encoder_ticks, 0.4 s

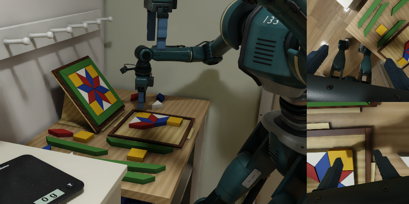R joints -6 59 3 103 59 -93 26, 353 -463 60, 0 0 -100, -29 -96 0, 61. L joints 121 20 -93 91 119 -97 72, 415 38 415, 0 0 -100, 0 -100 0, 110. Torso joints 388. Base. Camera 597 877 567, -20 -92 -35, -98 20 4
1982,2717,2081,3215,2719,990,2348,61,3423,2272,992,3079,3404,942,2868,110,388,0,0,2048

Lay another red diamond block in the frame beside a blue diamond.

1984,2809,2097,2980,2821,1083,1821,61,3423,2272,992,3079,3404,942,2868,110,388,0,0,2048
